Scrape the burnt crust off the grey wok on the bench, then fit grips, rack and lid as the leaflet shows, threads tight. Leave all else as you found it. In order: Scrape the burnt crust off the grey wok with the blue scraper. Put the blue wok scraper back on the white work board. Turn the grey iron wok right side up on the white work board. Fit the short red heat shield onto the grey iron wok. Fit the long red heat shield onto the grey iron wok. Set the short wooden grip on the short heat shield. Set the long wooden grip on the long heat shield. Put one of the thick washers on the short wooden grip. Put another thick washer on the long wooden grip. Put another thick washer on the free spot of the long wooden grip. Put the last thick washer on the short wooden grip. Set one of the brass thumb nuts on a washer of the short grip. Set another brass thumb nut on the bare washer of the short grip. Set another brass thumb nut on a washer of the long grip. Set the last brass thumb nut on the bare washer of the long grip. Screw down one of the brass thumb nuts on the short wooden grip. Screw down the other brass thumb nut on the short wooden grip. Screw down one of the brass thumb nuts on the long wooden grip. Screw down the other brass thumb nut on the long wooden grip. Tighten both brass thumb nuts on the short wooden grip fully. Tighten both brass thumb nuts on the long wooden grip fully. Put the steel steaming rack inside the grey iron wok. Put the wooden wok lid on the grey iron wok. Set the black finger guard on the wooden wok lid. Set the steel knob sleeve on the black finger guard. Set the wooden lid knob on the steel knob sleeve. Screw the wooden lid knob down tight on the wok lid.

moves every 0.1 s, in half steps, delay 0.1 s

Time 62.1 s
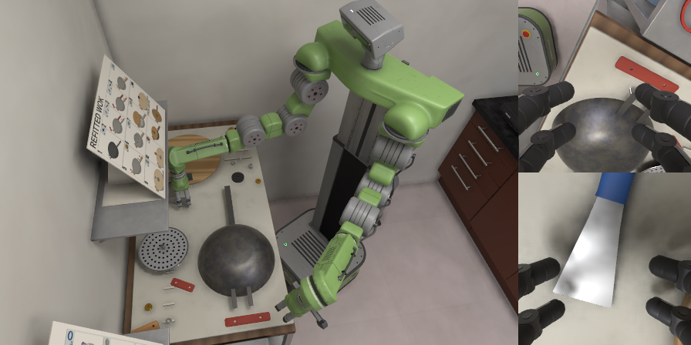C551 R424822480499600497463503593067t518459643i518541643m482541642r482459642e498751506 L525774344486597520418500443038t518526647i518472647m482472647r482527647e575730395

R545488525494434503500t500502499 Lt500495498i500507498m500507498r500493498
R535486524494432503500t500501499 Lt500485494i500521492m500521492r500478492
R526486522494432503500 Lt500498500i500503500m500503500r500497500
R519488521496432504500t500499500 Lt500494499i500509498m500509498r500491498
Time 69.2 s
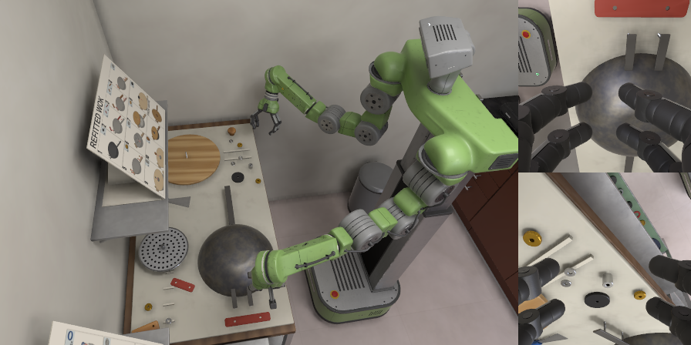C551 R511796555482592465589500454066t518459642i518541643m482541642r482459643e581759531 L505774362498597524401500489020t518518647i518482646m482482646r482518647e573730382

hold
hold
hold
L506504497497502500500
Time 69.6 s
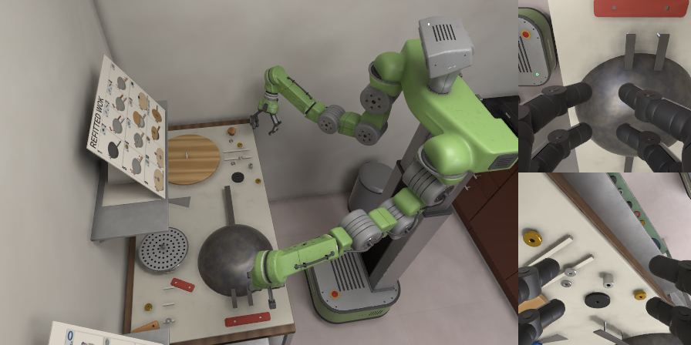C551 R510797555482592465589500454066t518459642i518541643m482541642r482459643e581759531 L504774363498597524401500489020t518518647i518482646m482482646r482518647e573730382

L505514491491506497500
L507528484483510495500
L508542477474516492500
L509552470466522490500
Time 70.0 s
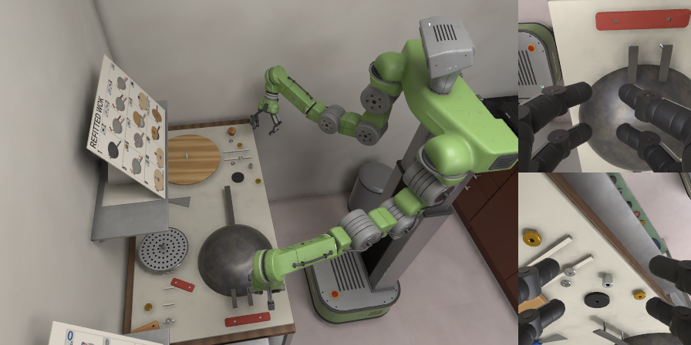C551 R511797555482592465589500454066t518459642i518541643m482541642r482459643e581759531 L505779359502599514400503496020t518518647i518482646m482482646r482518647e572732384

Re497498500 L510556463459530486500e491534524
Re499496501 L511558456448538482500e491542530
L510554449441546478500
L505546445435554472500
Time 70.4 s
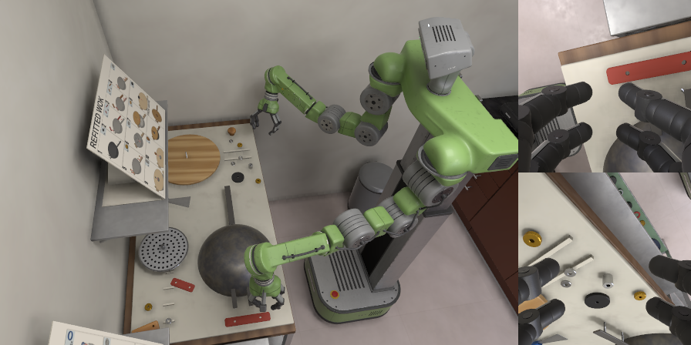C551 R510797555482592465589500454066t518459642i518541643m482541642r482459643e581759531 L507790351513598484402515515020t518518647i518482646m482482646r482518647e571737387

L497530445428564468500
L484512455421572461500
L467488471415578456500
L447466495409584451500
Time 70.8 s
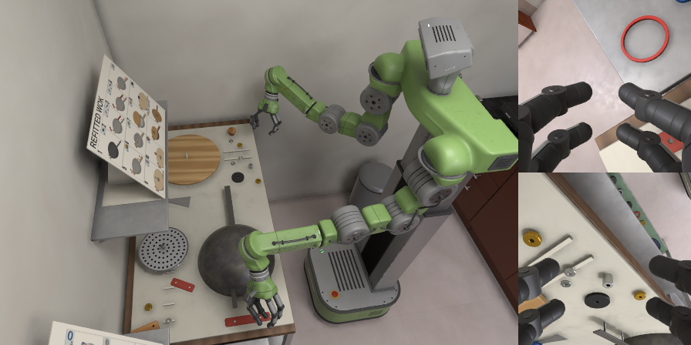C551 R510797555482592465589500454066t518459642i518541643m482541642r482459643e581759531 L504793339513567427429558540020t518518647i518482646m482482646r482518647e572748399

L426446529405590446500
L406430574399592444500
L392420621395590445500
L388420672391590450500
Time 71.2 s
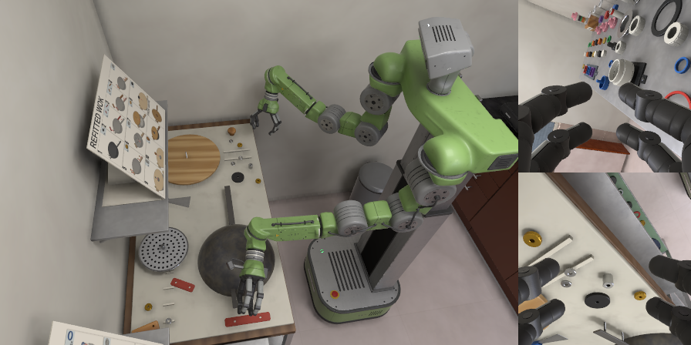C551 R510797555482592465589500454066t518459642i518541643m482541642r482459643e581759531 L488781347479515404475595521020t518518647i518482646m482482646r482518647e576755407

L392424717390590454500
L406436755390586460500
L427452777391582467500
L454476789393580471500
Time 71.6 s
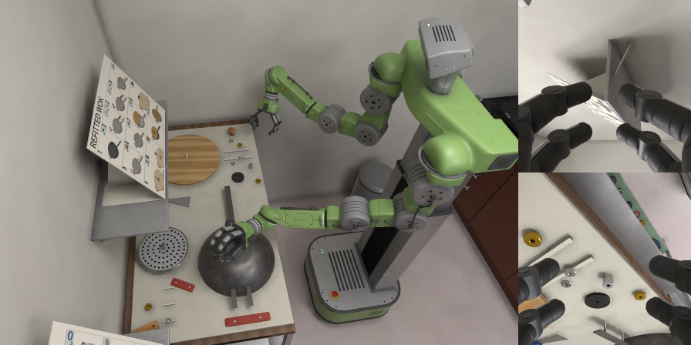C551 R510797555482592465589500454066t518459642i518541643m482541642r482459643e581759531 L464765393426469441499589454020t518518647i518482646m482482646r482518647e583761416

L482502785396576471500
L507528770399568474500
L529554744399560474500
L548580712400552475500
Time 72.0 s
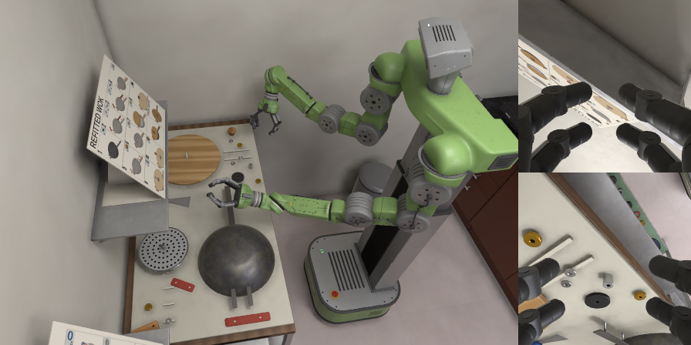C551 R510797555482592465589500454066t518459642i518541643m482541642r482459643e581759531 L460767451405469508479540411020t518518647i518482646m482482646r482518647e588763421

L558594675399544476500
L562604635399534479500
L562604594402524482500
L561600560406516486500
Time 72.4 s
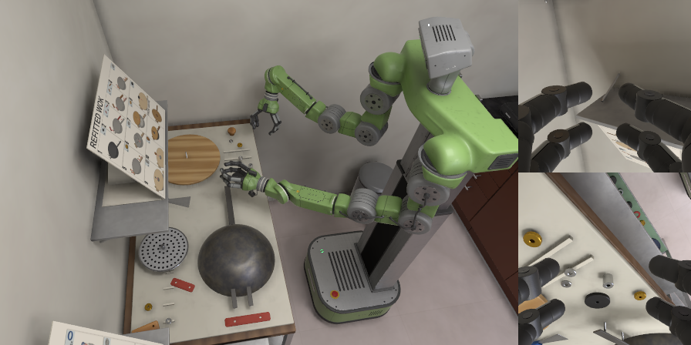C551 R510797555482592465589500454066t518459642i518541643m482541642r482459643e581759531 L472791487411510545454474415020t518518647i518482646m482482646r482518647e593763425

L556584531411508490500
L545568499415498497500
L536546482421498500500
L531532466428494501500
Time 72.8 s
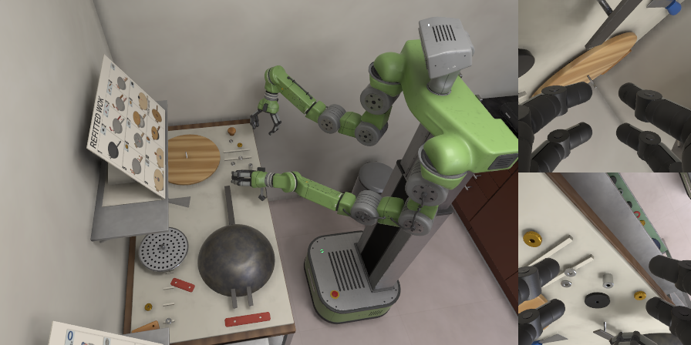C551 R510797555482592465589500454066t518459642i518541643m482541642r482459643e581759531 L480806490413536534450437441020t518518647i518482646m482482646r482518647e598768426

L524512460435490505500
L520498456441488508500
L517488456448486509500
L516480460455486510500
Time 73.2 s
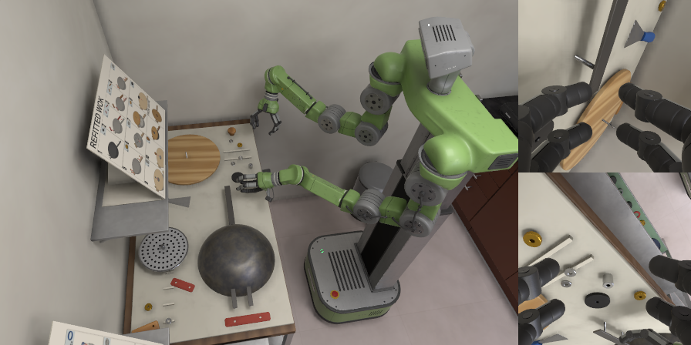C551 R510797555482592465589500454066t518459642i518541643m482541642r482459643e581759531 L486808480410543507456414475020t518518647i518482646m482482646r482518647e601768428

L514474464464488510500
L512474470471490511500
L511478477478490509500
L508484483483492506500
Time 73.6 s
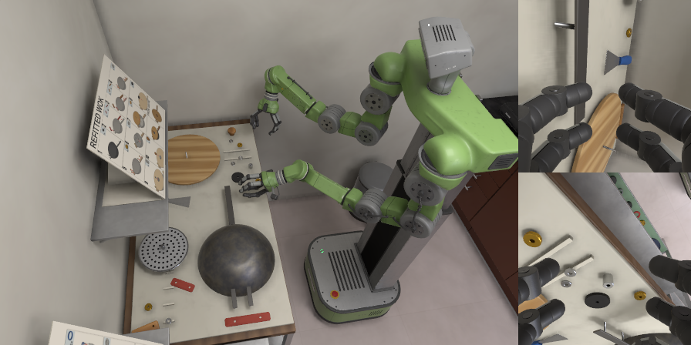C551 R510797555482592465589500454066t518459642i518541643m482541642r482459643e581759531 L488804474408538493463408491020t518518647i518482646m482482646r482518647e603768428

L505488489490496505500
L505494494496498502500
hold
L501498499
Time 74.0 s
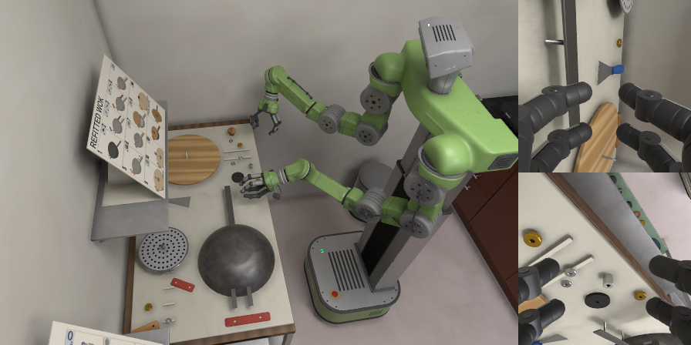C551 R510797555482592465589500454066t518459642i518541643m482541642r482459643e581759531 L489802472407535487465406495020t518518647i518482646m482482646r482518647e603768428

hold
L501498499
hold
hold
L503498497
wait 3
L499506499e494488503
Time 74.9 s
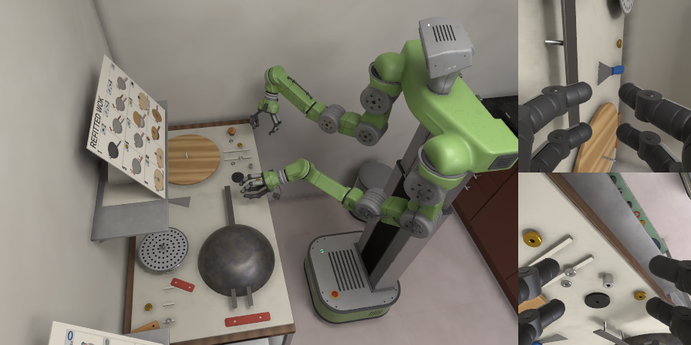C551 R510797555482592465589500454066t518459642i518541643m482541642r482459643e581759531 L488802472407535487465407495020t518518647i518482646m482482646r482518647e603768428

L497516497
L493528496
L490542496
L484544496
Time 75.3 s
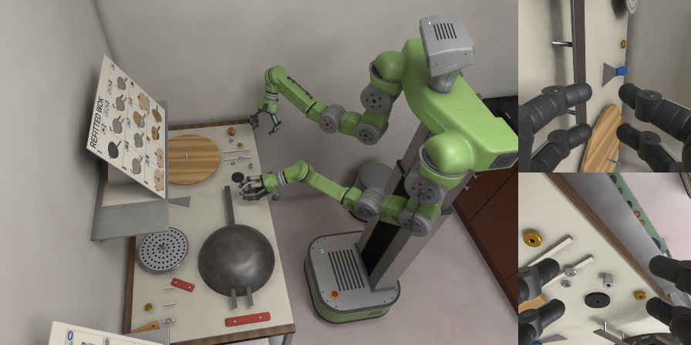C551 R510797555482592465589500454066t518459642i518541643m482541642r482459643e581758531 L487808472407535487465406495020t518518647i518482646m482482646r482518647e601768430

L484542496
L486532498
L489520498
L494508497
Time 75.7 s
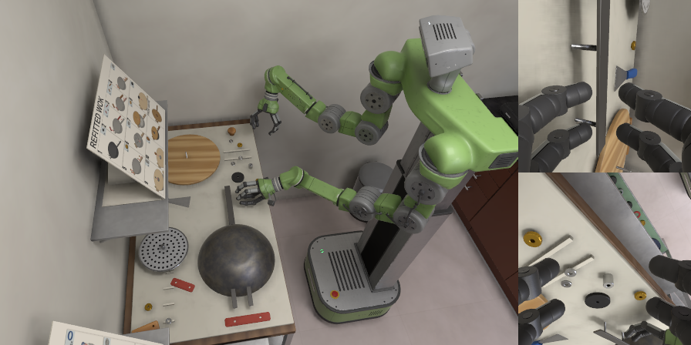C551 R510797555482592465589500454066t518459642i518541643m482541642r482459643e581758531 L483815472407535487465406495020t518518647i518482646m482482646r482518647e598769432

L498502496
L500500497
hold
L501498499
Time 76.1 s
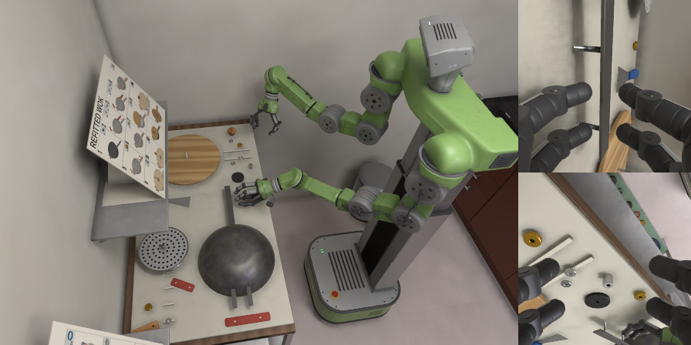C551 R511797555482592465589500454066t518459642i518541643m482541642r482459643e581758531 L483816471407535487465406495020t518518647i518482646m482482646r482518647e597769432

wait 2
L499500499
L494500497
L487504496
L481506496
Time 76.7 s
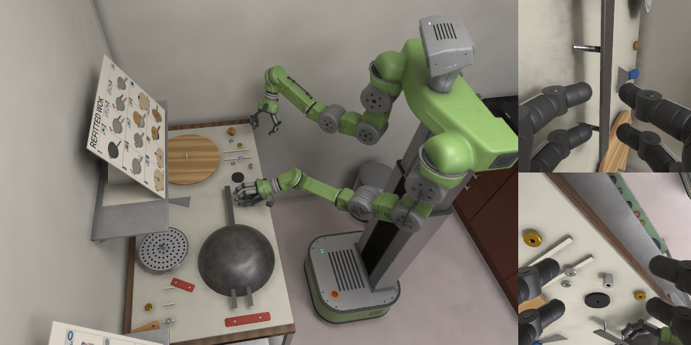C551 R510797555482592465589500454066t518459642i518541643m482541642r482459643e581758531 L482816471407535487465406495020t518518647i518482646m482482646r482518647e596769432

L477508495
L474508495
L476508494
L477506495
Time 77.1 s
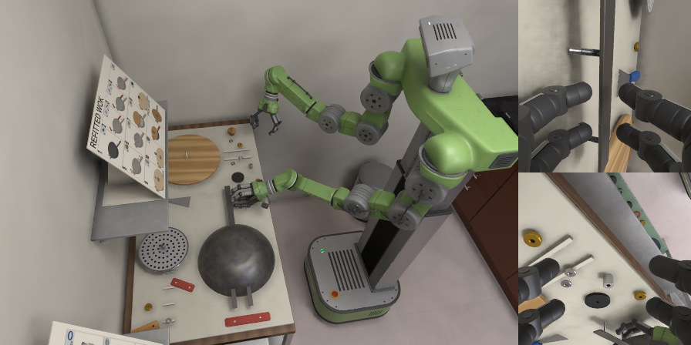C551 R510797555482592465589500454066t518459642i518541643m482541642r482459643e581758531 L476818471407535487465406495020t518518647i518482646m482482646r482518647e591768434

L484506496
L491502497
hold
L501498499
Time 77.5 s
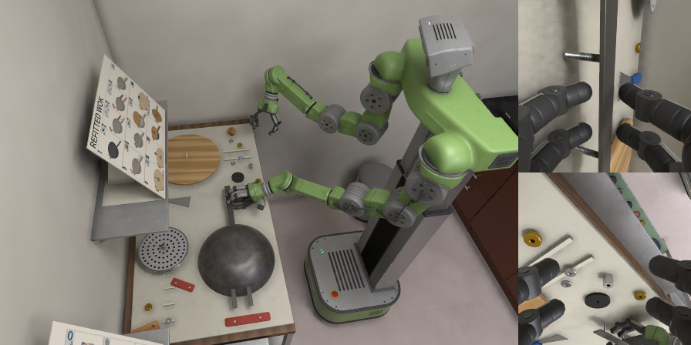C551 R510797555482592465589500454066t518459642i518541643m482541642r482459643e581758531 L473819470407535487465406495020t518518647i518482646m482482646r482518647e589768435

Lt500497500i500502500m500502500r500497500
L501498499t500495500i500504500m500504500r500495500
Lt500495500i500504500m500504500r500495500
Lt500495500i500504500m500504500r500495500
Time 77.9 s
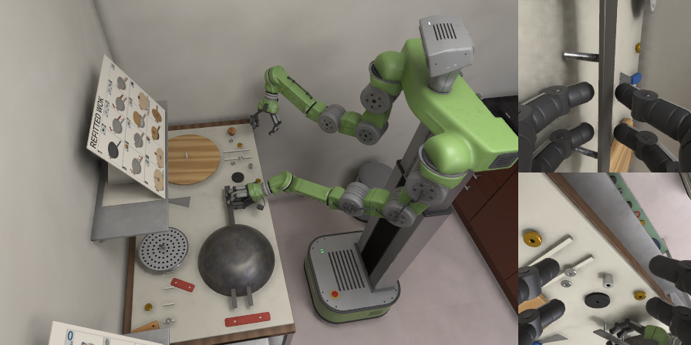C551 R510797555482592465589500454066t518459642i518541643m482541642r482459643e581758531 L473819470407535487465406495012t518513647i518485646m482485646r482514647e589768435

Lt500495500i500504500m500504500r500495500
Lt500495500i500504500m500504500r500495500
Lt500499500i500504500m500504500r500495500
Li500505500m500505500r500499499
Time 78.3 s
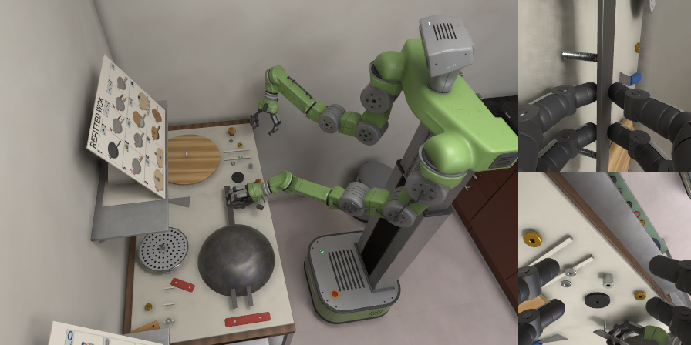C551 R510797555482592465589500454066t518459642i518541643m482541642r482459643e581758531 L473819470407535487465406495004t518510647i518489646m482489646r482510647e589768435

Lt500501499i500505500m500505500r500500499
Lt500493497i500506497m500506497r500491496
Lt500482491i500519489m500519489r500475487
Lt500474485i500531479m500531479r500463477
Lt500473483i500535475m500535475r500462474
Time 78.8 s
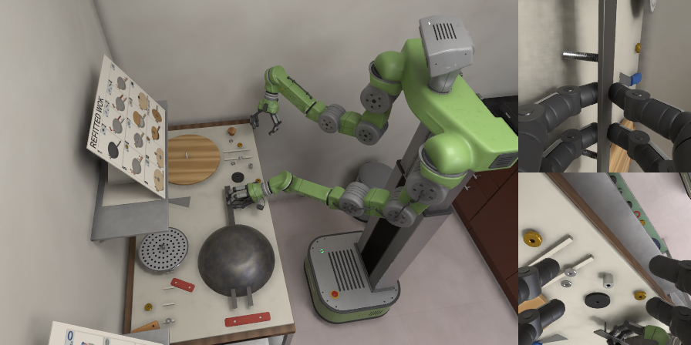C551 R510797555482592465589500454066t518459642i518541643m482541642r482459643e581758531 L473819470407535487465406495000t518508646i518492646m482492646r482508646e589768435

Lt500475485r500464475
hold
Lr500464476
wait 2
L501490499503500500500
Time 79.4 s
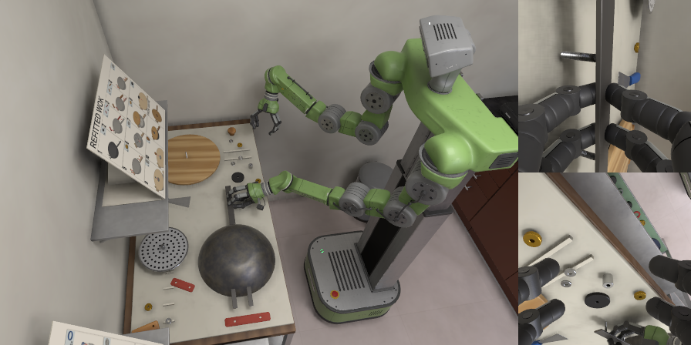C551 R511797555482592465589500454066t518459642i518541643m482541642r482459643e581758531 L473819470407535488465406495000t518506645i518492646m482492646r482507646e589768435

L501478496506500503500
L501458493510500504500
L504444493513500507500t500477486i500536474m500537474
L513432501517502508500
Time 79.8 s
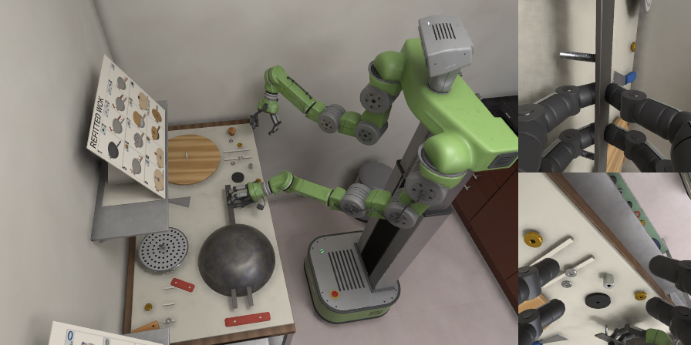C551 R510797555482592465589499454066t518459642i518541643m482541642r482459643e581758531 L473815469406534489467406491000t518506645i518492646m482492646r482506645e592768432

L523424513517504508500
L531416526519506509500
L536416534520506511500
L542418537520508511500
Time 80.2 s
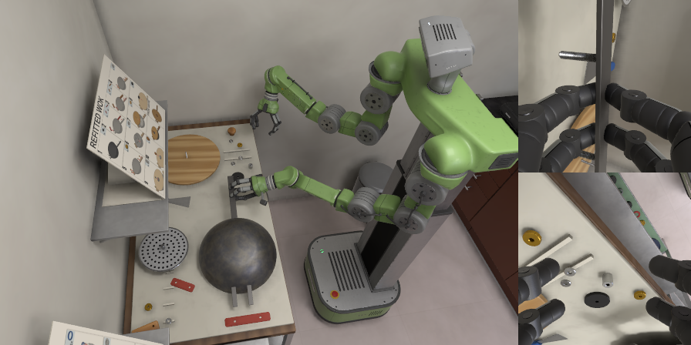C551 R510797555482592465589500454066t518459642i518541643m482541642r482459643e581758531 L476803471405530495471406482000t518506645i518492646m482492646r482506645e597768429

L545416537520510511500
L542414534522508509500r500466477
L538412533524506509500
L529410533524504509500
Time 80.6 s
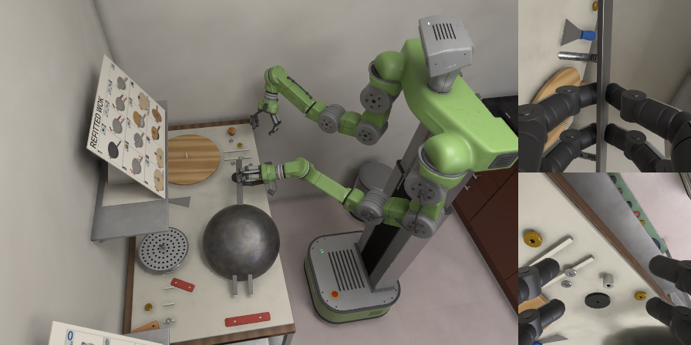C551 R510797555482592465589500454066t518459642i518541643m482541642r482459643e581758531 L485785479403523505476408468000t518506645i518492646m482492646r482506645e606767425

L519408535524502509500
L511406535527498509500
L505404535527496509500
L502404532529496510500
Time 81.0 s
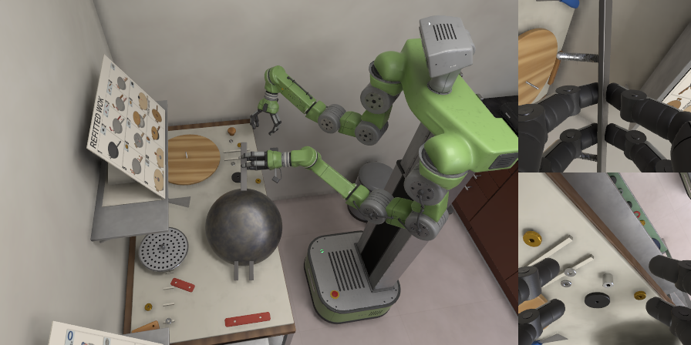C551 R510797555482592465589500454066t518459642i518541643m482541642r482459643e581758531 L488770485402517509481413455000t519506645i518493645m482493645r482506646e606765426

L504402531530494509500
L505406527531494507500
L505410524531494507500
L503416520531494507500
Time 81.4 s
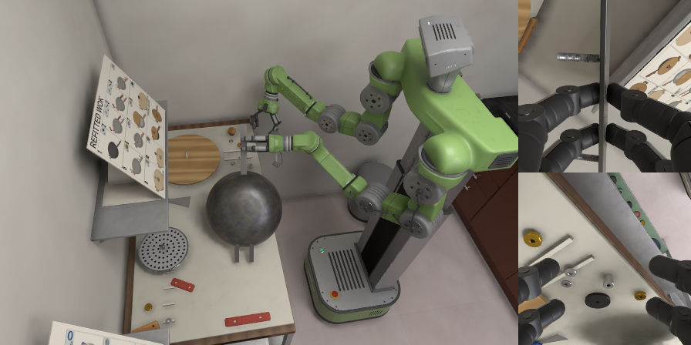C551 R510797555482592465589500454066t518459642i518541643m482541642r482459643e581758531 L488752491401510508488423437000t519506645i518493645m482493645r482506646e603762432

L503418517531492507500
L503424514531492507500
L505430510531492507500
L504436504530494506500
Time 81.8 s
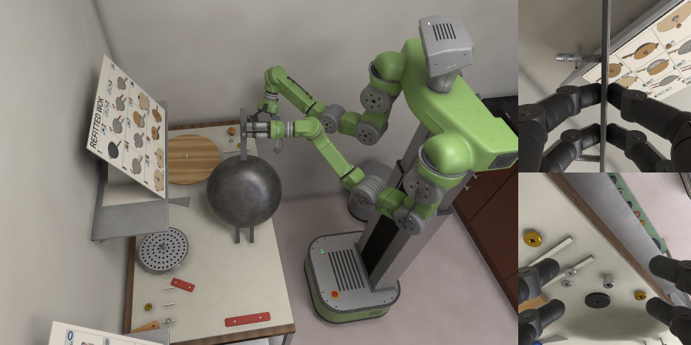C551 R510797555482592465589500454066t518459642i518541643m482541642r482459643e581758531 L488735495400503503496441419000t519507645i518493645m482493645r482507646e599758439

L506440500530496503500
L507444493531500502500
L511448488533504500500t500476486i500534476m500534476r500464475
L511454483531508499500
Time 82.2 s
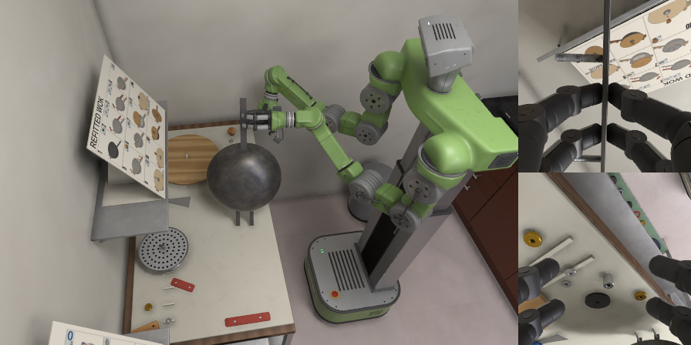C551 R510797555482592465589500454066t518459642i518541643m482541642r482459643e581758531 L488725495400501501499457410000t519507645i518493645m482494645r482507646e598756440

L511458480530512500500
L506464473530514500500
L502468469528514499500
L496472463528514496500
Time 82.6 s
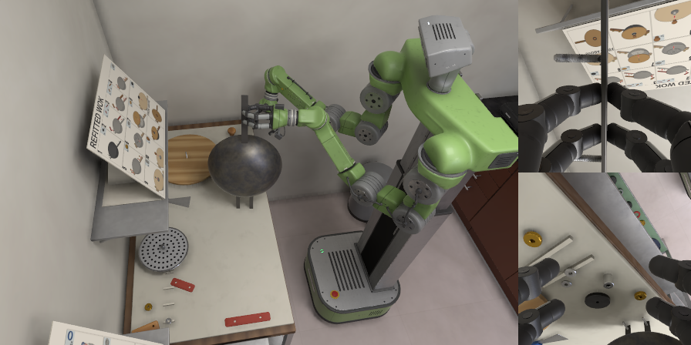C551 R510797555482592465589500454066t518459642i518541643m482541642r482459643e581758531 L489718491400500510490480402000t519506646i518493645m482494645r482507646e599756436

L492476459528514496500
L487482447527512498500
L485490431524510498500m500532478
L483494416523506496500
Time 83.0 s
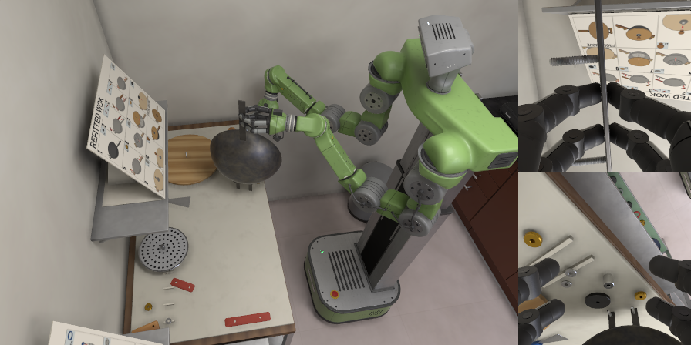C551 R510797555482592465589499454066t518459642i518541643m482541642r482459643e581758531 L487715484402501518482499402000t519506645i518492645m482496644r482509647e599756431

L482498409523504496500
L483502407523502496500r500462473
L484506409523500496500t499475485i500532478
L484508411524500495500i500530480r500463474
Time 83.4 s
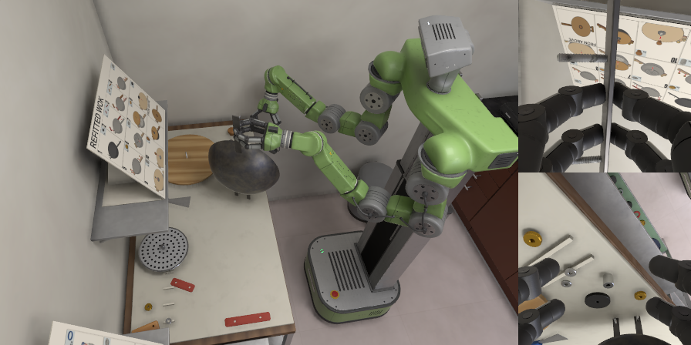C551 R510797555482592465589500454066t518459642i518541643m482541642r482459643e581758531 L483716467402500522479515403000t519509647i518496644m482494644r482507646e601758422

L486514413524500495500
L486522413524498495500
L485528414524498495500
L483536413525500494500
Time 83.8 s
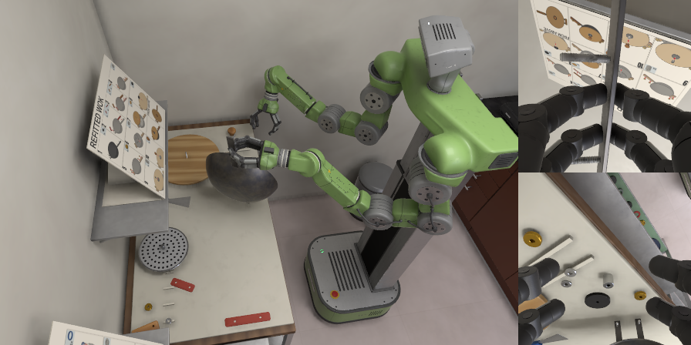C551 R510797555482592465589500454066t518459642i518541643m482541642r482459643e581758531 L479720447402500521480533408000t518509647i518496644m482494644r482507646e604760414

L483542416525500494500
L483550418524498492500
L483556424525498491500
L484562427524498489500t501473484i500529481
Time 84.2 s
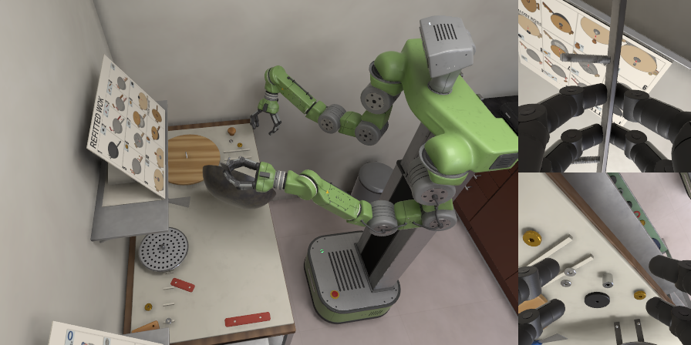C551 R510797555482592465589500454066t518459642i518541643m482541642r482459643e581758531 L475726429402499521481548414000t518509647i518496644m482494644r482507646e605762410

L485568431524496489500
L485574434524496487500
L485580440524496487500
L487586444524496487500
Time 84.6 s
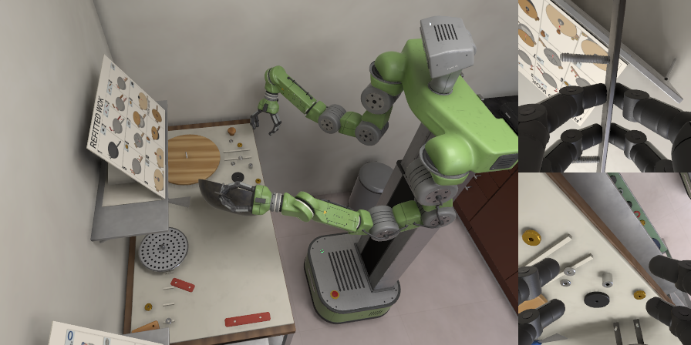C551 R511796554482592465589500454066t518459642i518541643m482541642r482459643e581758531 L472734415402500518485560422000t518509647i518496644m482494645r482507646e605764408

L488590448524498487500t500472483i500531478
L490596452524498484500
L487592455522498485500e497508489
L489588456524498487500
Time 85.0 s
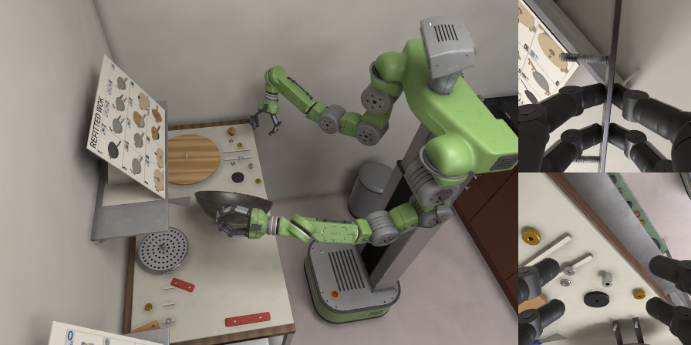C551 R510796554482592465589500454066t518459642i518541643m482541642r482459643e581758531 L469750399401505516493574434000t518508646i518495644m482494645r482507646e603768405

L490578455524496489500
L493578452521496489500
L494582453521498489500
L494582459522498488500
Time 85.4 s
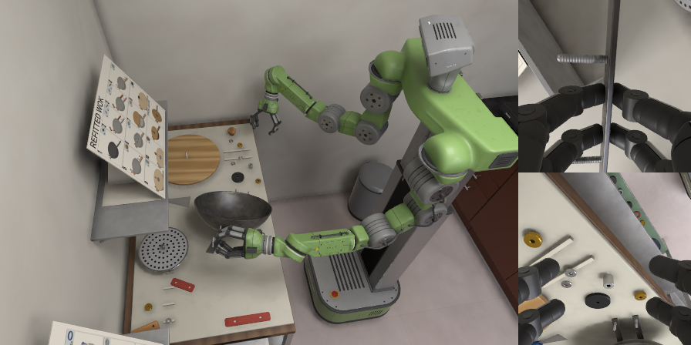C551 R510797555482592465589500454066t518459642i518541643m482541642r482459643e581758531 L466767390402509515500584446000t518508646i518495644m482494644r482507646e601770402

L495584462522498488500
L493588466522498488500
L493588466524498487500
L495586468525498485500
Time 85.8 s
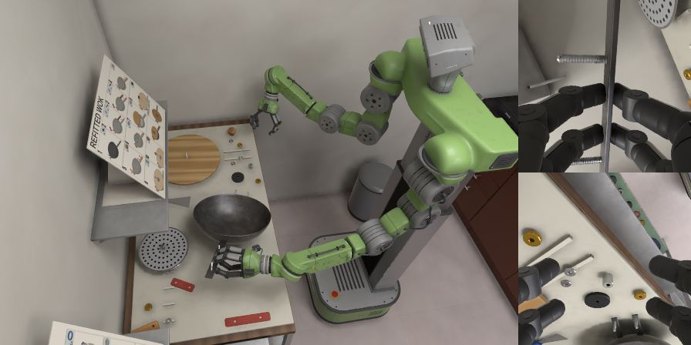C551 R510797555482592465589500454066t518459642i518541643m482541642r482459643e581758531 L464784381402514515507592461000t518508646i518495644m482494644r482507646e597773399

L496584469526500486500
L498580473526500486500m500532479r500462473
L498576479524500487500
L498568484521500487500
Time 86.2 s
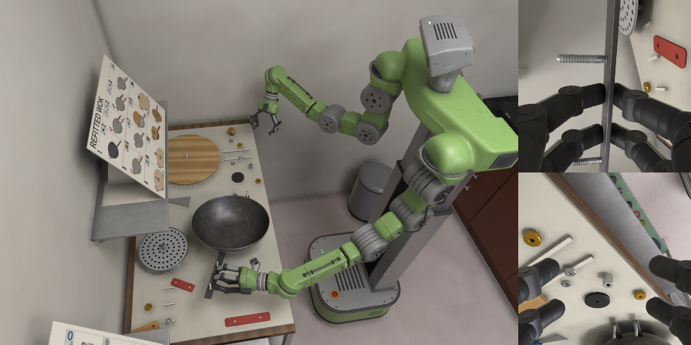C551 R510797555482592465589500454066t518459642i518541643m482541642r482459643e581758531 L463798374403518517514596477000t518508646i518495644m482494644r482507646e593774395

L501560490517500488500
L503550494515500490500
L503540500512502493500
L503532503508502494500
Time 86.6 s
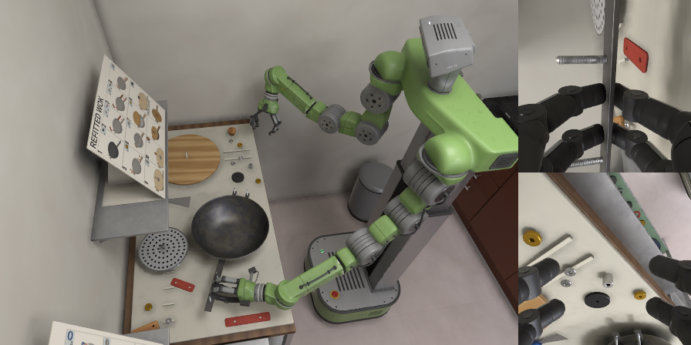C551 R510797555482592465589500454066t518459642i518541643m482541642r482459643e581758531 L462811371404523519521597491000t518508646i518495644m482495644r482508647e588773391

L503524503505502494500
L504514504
hold
hold
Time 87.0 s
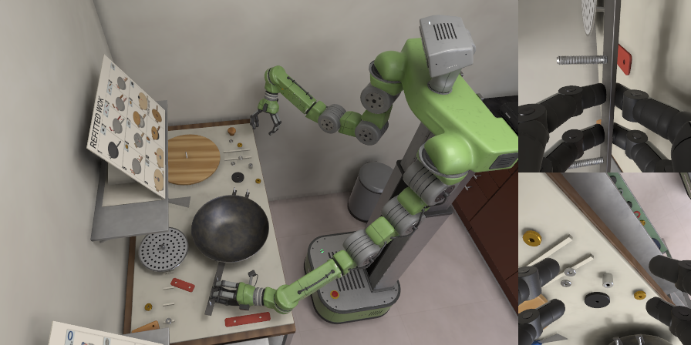C551 R510797555482592465589500454066t518459642i518541643m482541642r482459643e581758531 L462815370405524520524597495000t518508646i518495644m482495644r482508647e587773390

hold
L503502506t500486493i500518491m500517492r500478489
Lt499500500i500501500m500501500r500499500
Lt500501500i500499500m500499500r500501500
Lt500501499i500499500m500498500
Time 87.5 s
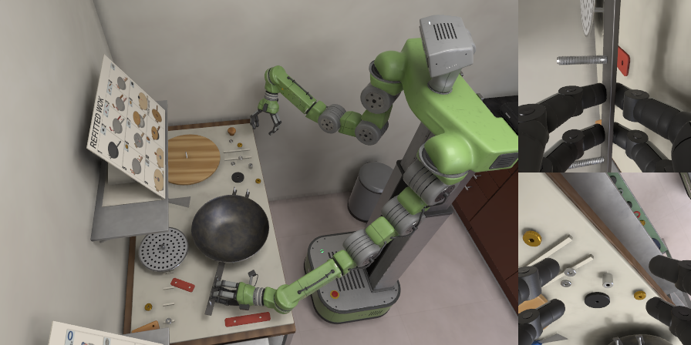C551 R510797555482592465589500454066t518459642i518541643m482541642r482459643e581758531 L462815370405524520524597495000t518510647i518495644m482495645r482509648e587773390

L503500503t500501499i500498500m500498500r500500499
Lt500502500i500498500m500498500r500501499
Lt500508500i500490501m500490501r500510499
Li500488501m500489501r500511499
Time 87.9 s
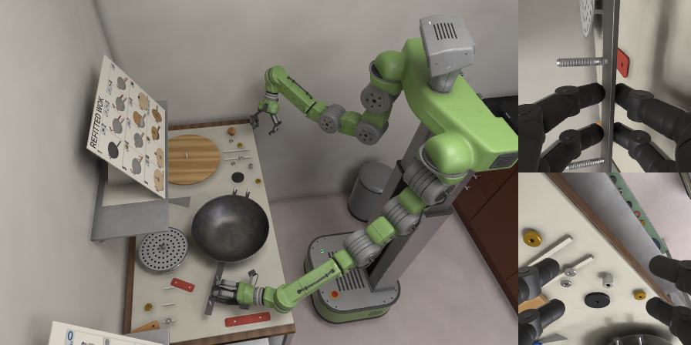C551 R511797555482592465589500454066t518459642i518541643m482541642r482459643e581758531 L462815371405525521524597494004t518512647i518492645m482492645r482511647e587773390

Li500491501m500491501r500507499
Lr500502500
Li500498501m500498501
hold
